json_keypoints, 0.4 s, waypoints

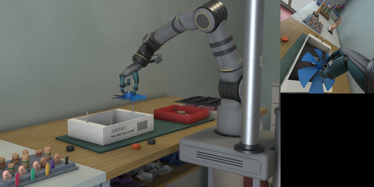R 446 123 162, 0 0 -100, 46 89 0, 17, tips 13 19 104, 13 59 105, 5 37 53. Base. Camera -517 1225 385, 63 -76 -15, -77 -63 -1
{"arm": {"points": [446.2, 123.9, 281.8, 437.5, 106.9, 161.9, 454.7, 139.8, 161.8], "thumb": [13.1, 18.6, 104.4], "index": [13.0, 59.3, 105.0], "middle": [5.5, 37.4, 53.2]}, "base": [0.0, 0.0, 0.000]}

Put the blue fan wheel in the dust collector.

{"arm": {"points": [470.4, 196.1, 235.7, 466.0, 185.2, 115.7, 474.6, 205.9, 115.6], "thumb": [13.7, 34.8, 100.4], "index": [14.8, 44.4, 101.0], "middle": [5.5, 37.5, 53.2]}, "base": [0.2, 0.0, -0.001]}
